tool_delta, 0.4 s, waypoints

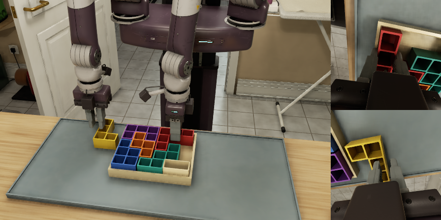R -208 581 769, 0 100 0, -99 0 16, 20. L 28 595 740, 0 100 0, -14 0 -99, 32. Base. Camera 650, 0 57 82, 100 1 0

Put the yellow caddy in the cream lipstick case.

R498497509500501500500 L502503477500500500515 B500500500
